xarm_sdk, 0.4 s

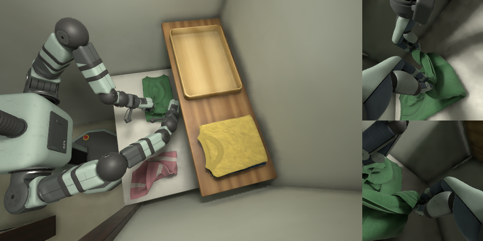R 607 135 102, 12 31 -94, 35 88 33, 1, tips 11 29 105, 18 41 105, 4 45 106, -11 38 102. L 480 126 105, 8 2 -100, -98 -16 -8, 0, tips 11 -32 105, 14 -44 106, 4 -44 105, -11 -38 103. Base. Camera 512 -224 965, 14 30 -94, 98 -14 10
right.set_servo_cartesian([606.6, 134.9, 101.9, 160.9, -0.2, 158.4])
right.set_gripper_position(13)
right.move_thumb(10.7, 29.3, 105.0)
right.move_index(18.4, 41.3, 105.2)
right.move_middle(4.4, 45.0, 105.9)
right.move_ring(-10.6, 38.3, 102.3)
left.set_servo_cartesian([479.7, 126.1, 104.8, -175.5, 0.4, -80.6])
left.set_gripper_position(0)
left.move_thumb(11.1, -31.6, 105.5)
left.move_index(14.0, -44.3, 105.8)
left.move_middle(3.7, -43.8, 105.5)
left.move_ring(-10.6, -37.8, 102.6)
base.move(0.0, 0.0, 0.0)

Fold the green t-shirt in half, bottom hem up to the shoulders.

right.set_servo_cartesian([606.7, 135.0, 101.9, 160.8, -0.2, 158.4])
right.set_gripper_position(0)
right.move_thumb(14.6, 52.7, 95.9)
right.move_index(15.9, 27.8, 99.4)
right.move_middle(4.3, 37.2, 101.8)
right.move_ring(-10.5, 37.9, 102.1)
left.set_servo_cartesian([479.8, 124.5, 104.5, -175.5, 0.4, -80.7])
left.move_thumb(14.6, -56.4, 94.8)
left.move_index(15.9, -30.1, 100.1)
left.move_middle(4.1, -37.0, 101.9)
left.move_ring(-10.5, -38.4, 102.5)
